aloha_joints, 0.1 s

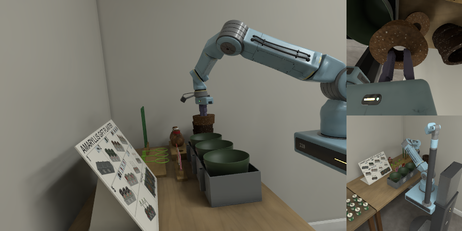R joints 9 59 -61 88 32 79 55, 483 -386 217, 0 0 -100, 35 -94 0, 20. Torso joints 581. Base. Camera 688 748 369, -5 -99 -12, -99 6 -9
[0.156, 1.025, -1.067, 1.543, 0.563, 1.374, 0.968, 0.28, 0.581, 0.000, 0.000, 0.000]

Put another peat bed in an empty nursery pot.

[0.020, 0.974, -1.094, 1.679, 0.581, 1.324, 1.008, 0.32, 0.581, 0.000, 0.000, 0.000]
